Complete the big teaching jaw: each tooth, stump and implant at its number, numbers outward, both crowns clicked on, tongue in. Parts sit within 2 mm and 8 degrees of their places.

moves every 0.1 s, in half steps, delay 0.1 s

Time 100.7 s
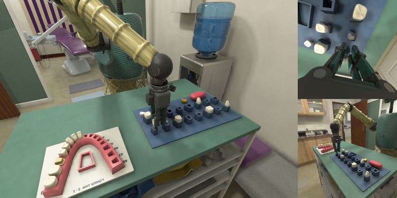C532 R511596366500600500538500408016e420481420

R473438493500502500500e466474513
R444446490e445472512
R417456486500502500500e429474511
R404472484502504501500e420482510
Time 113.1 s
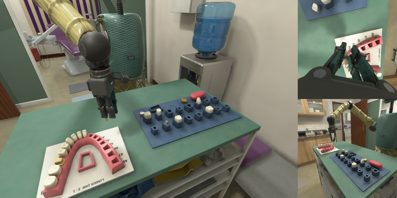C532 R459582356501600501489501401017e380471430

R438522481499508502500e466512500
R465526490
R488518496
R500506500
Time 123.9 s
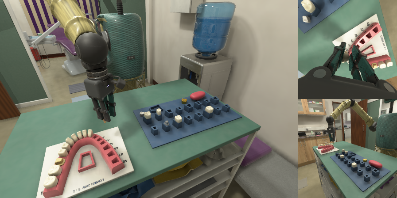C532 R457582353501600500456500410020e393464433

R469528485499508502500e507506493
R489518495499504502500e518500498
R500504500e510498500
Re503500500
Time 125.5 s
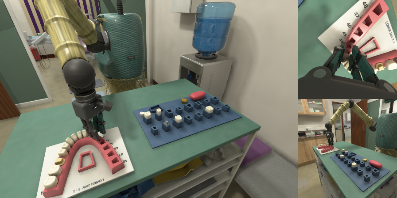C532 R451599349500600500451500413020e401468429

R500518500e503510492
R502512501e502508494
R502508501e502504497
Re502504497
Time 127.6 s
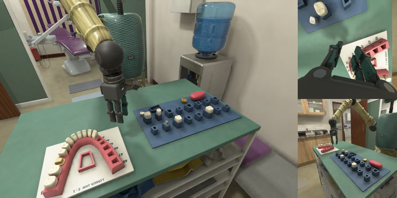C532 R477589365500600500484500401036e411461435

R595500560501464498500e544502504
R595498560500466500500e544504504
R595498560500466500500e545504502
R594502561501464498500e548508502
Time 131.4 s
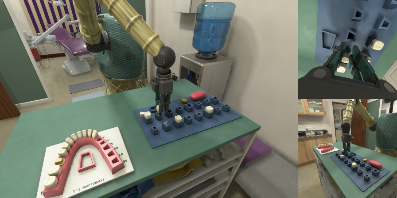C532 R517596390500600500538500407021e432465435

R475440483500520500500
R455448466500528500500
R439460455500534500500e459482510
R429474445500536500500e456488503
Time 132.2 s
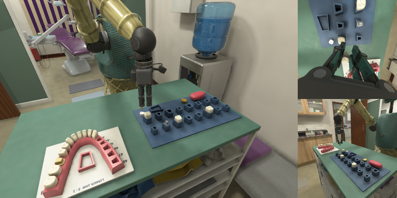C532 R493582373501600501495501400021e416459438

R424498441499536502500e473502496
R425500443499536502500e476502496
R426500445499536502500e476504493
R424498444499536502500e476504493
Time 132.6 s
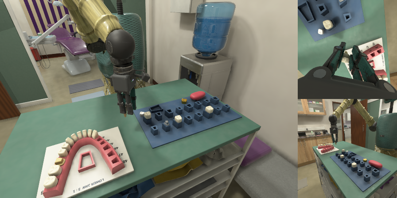C532 R479582362500600501472501404021e411460437

R424500444499536502500e485504494
R426508445500536500500e508502499
R432514450500534500500e528502502
R454522465499524502500e540502502
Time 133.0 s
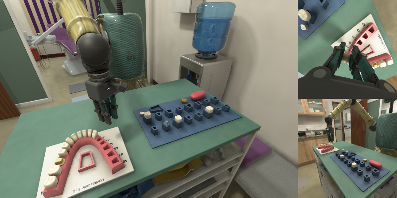C532 R463582350501600501447501415021e408461436

R475526483498516503500e543504501
R490518493e530502502
Re513500502
R499496502500500500500
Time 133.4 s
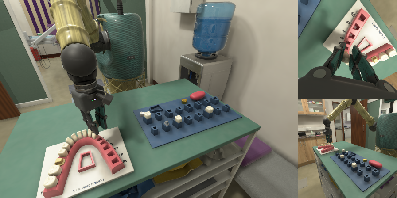C532 R456587345500600500436500423021e415462435

hold
R502502501
R502510501
R502518501
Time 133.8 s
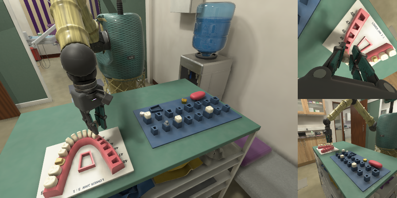C532 R455587345500600500436500423021e416462435

R500526500
R500534500
R502540501
R502538501
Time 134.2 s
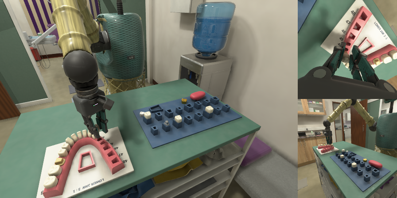C532 R455594345500600501436500423021e418465433

R502532501
R499528502
R499522502e495512489
R502518501
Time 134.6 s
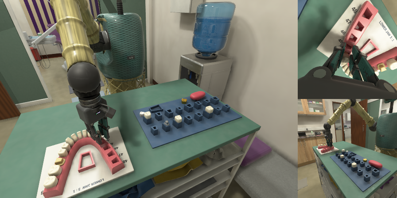C532 R456601345500600501436500423021e418468430

R500514500
R500510500
hold
hold
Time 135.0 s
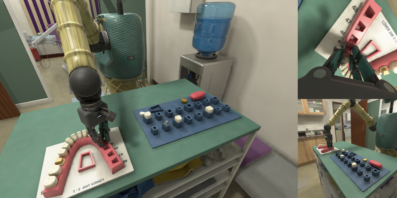C532 R456603345500600501436500423021e418469429

R500502503500500500510
R502500504498500499508
R503496502
R502490501500500500500
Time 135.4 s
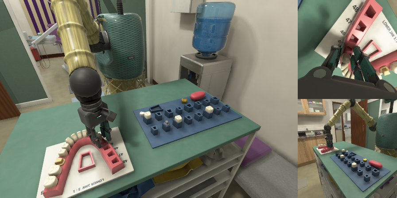C532 R456603345500600500436500423029e418468430

R502476501
R503462502
R515450506500490500500
R531446512500480500500
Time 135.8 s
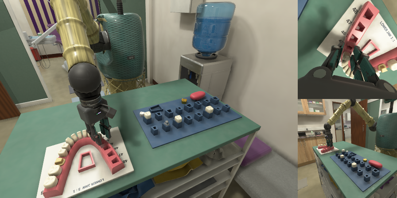C532 R456597346500600500436500423029e418465433

R555456522500472500500e504482515
R575472529500466500500e514490512
R585488533500464500500e524498507
R586496534500464500500e529504504
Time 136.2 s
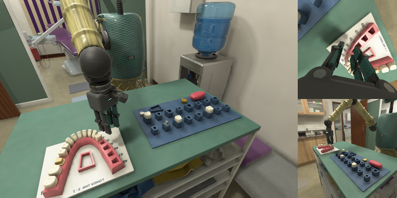C532 R469589350500600500455500411029e421463435

R586498534500464500500e530506502
R585500533500462500500e532508500
R586500534501462498500e531508497
R585500535501464498500e531510497
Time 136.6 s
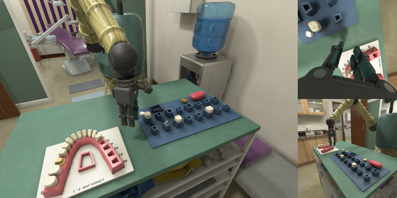C532 R485589356500600500478500402029e426464436

R585500535500464500500e533512499
R586500534500464500500e536514498
R587500532501464498500e536516498
R585504533501464498500e537518496
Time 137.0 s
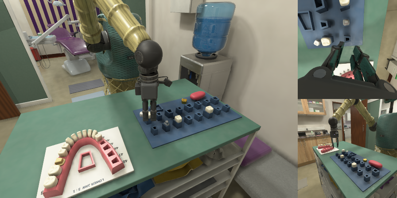C532 R504589364500600500505500400029e434466436

R580514532500464500500e538524495
R574522530500466500500e537526492
R549534520501476498500e528526488
R523534509500486497500e514520488
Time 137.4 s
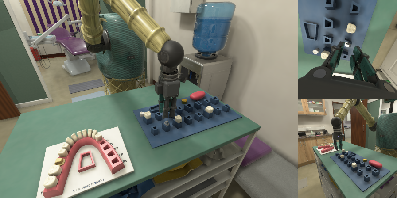C532 R523592371500600500534501406029e444472434

R505524503
hold
R500498500500500500500
hold
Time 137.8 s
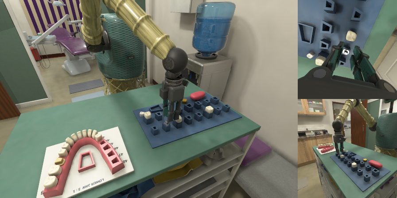C532 R524596371500600500538500407029e445474433

hold
R497508500
R497518500
R499526502
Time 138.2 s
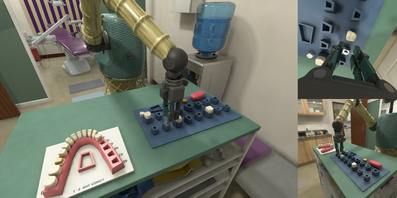C532 R524598371500600500538500407029e445474432

R500530500
R500524500
R500514500
hold
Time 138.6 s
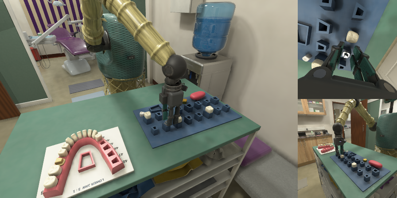C532 R524603371500600500538500407029e447477431

hold
R502500501500500500478
hold
hold
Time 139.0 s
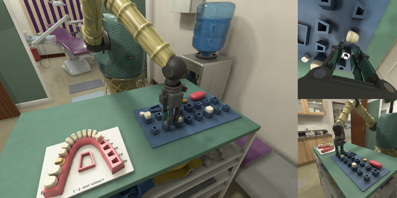C532 R524604371500600500538500407029e447477431

R500498500
hold
hold
hold
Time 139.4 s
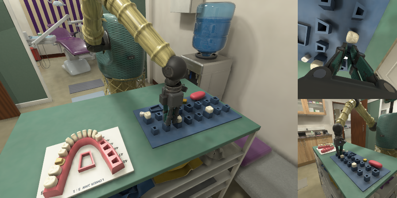C532 R524603371500600500538500407012e447477431

hold
R499496502500500500495
R499482502
R500464500e488484506
R500448500e483478510
R497440500500502500500e482474515
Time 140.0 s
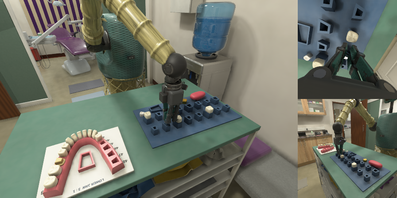C532 R524600371500600500538500407012e446475432

R486436492500512500500e480470518
R469438485500524500500e476466520
R448450476500534500500e470470515
R433464470502538501500e466476510
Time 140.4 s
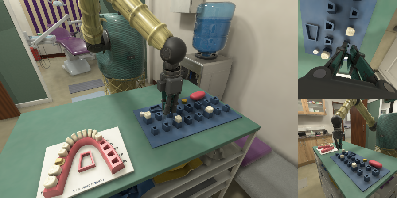C532 R519585369501600500526500403012e439467437

R425476464502538501500e467480506
R423486463500538500500e468482504
R423492463499538502500e470486501
R423496463499538502500e473492500
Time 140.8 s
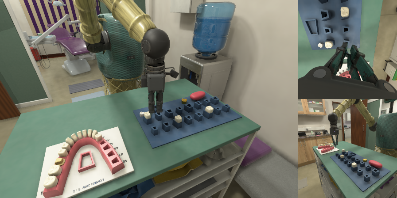C532 R503581362501600500497500400012e432463438

R422500462499538502500e476494500
R422500462500538500500e474494499
R423498463500538500500e475494497
R422498465499538502500e478496497
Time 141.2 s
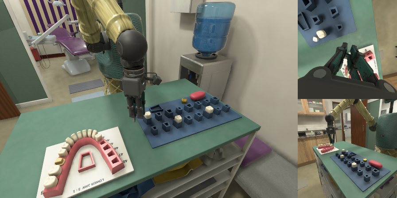C532 R486581354501600500469501405012e425462437

R423500463499538502500e478498497
R423500463499538502500e479502495
R423506463500538500500
R428512467500536500500e499504494
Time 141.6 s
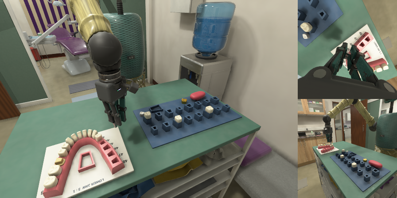C532 R469581346500600500443500418012e420462436

R446522476499528502500e526506498
R469528485499520502500e539508500
R489518495
hold
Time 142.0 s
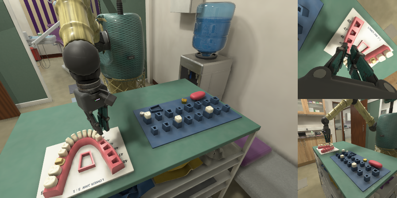C532 R459585341501600500429501429012e424463436

R499498502
R499500502500502500500
R502500501
hold
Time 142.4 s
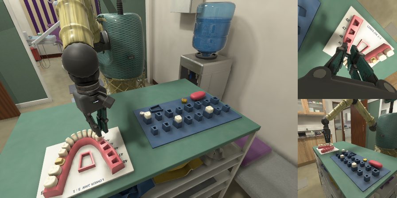C532 R459586341500600500428500431012e425463436

hold
hold
hold
R502498501
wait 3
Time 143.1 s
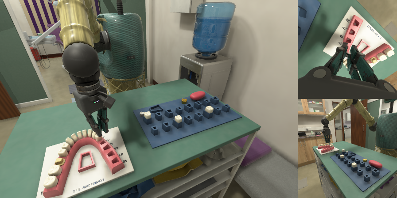C532 R459586341500600500428500431012e425463436

R503508500
R503518500
R503530500
R500538500
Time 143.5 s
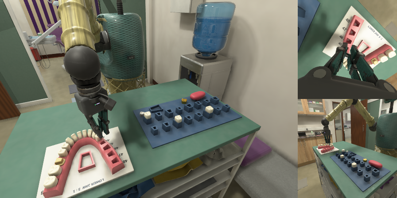C532 R459588341500600500428500431012e426464435

R499542502
R500538500
R502534501
R500530503
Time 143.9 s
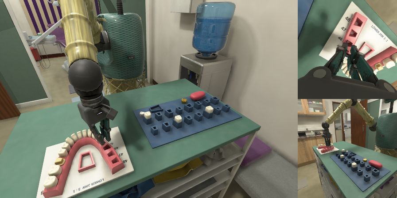C532 R460598341500600500428500431012e428469431

R500522500
R500516500
R500512500
R500510503
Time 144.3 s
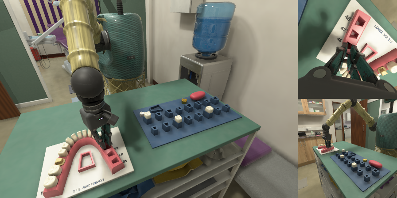C532 R459602341500600500428500431012e429470430

hold
hold
R502504501500500500510
R503500502500500500508e494500498
R503498502
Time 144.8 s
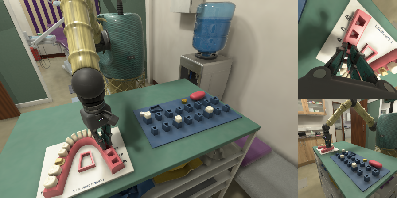C532 R460602341500600500428500430012e429470430

R502494504
R502478504
R505460503500500500532
R517446507500494500500
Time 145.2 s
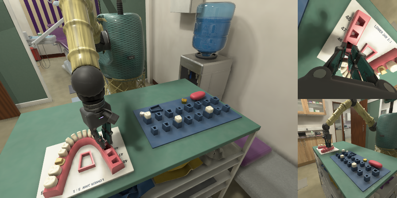C532 R460599341500600500428500430020e428469431

R534444514500486500500
R561458528502480501500e514480522
R584472540502476501500
R597488544500474500500
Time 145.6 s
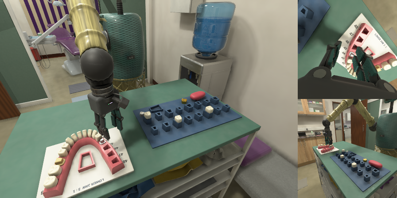C532 R469589345500600500436500423044e430464436

R598496545500472500500
R598500545501472498500e538502512
R597500544501474498500e535506510
R597500544500474500500e538506512
